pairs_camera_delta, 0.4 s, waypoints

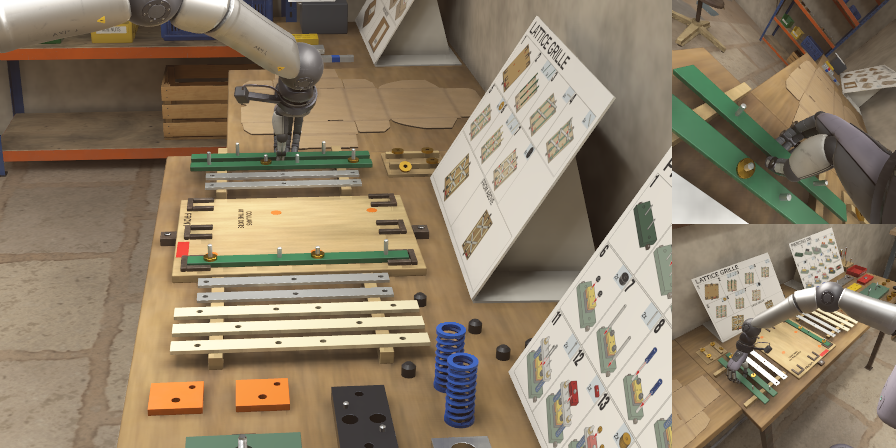R -90 -113 1773, -11 91 39, -5 -40 92, 17, tips 13 25 104, 17 54 105, 3 55 105, -10 56 102. Base. Camera 628, 1 -92 -40

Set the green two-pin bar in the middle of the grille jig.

position x=+0 y=-29 z=-34 rotation rx=+0.0 ry=+0.3 rz=+0.0 grip=-15 thumb thumb_x=+2 thumb_y=+18 thumb_z=-6 index index_x=+0 index_y=-10 index_z=-3 middle middle_x=+0 middle_y=-6 middle_z=-2 ring ring_x=+0 ring_y=-3 ring_z=-1 | base forward=+0 left=+0 turn_left=+0.0
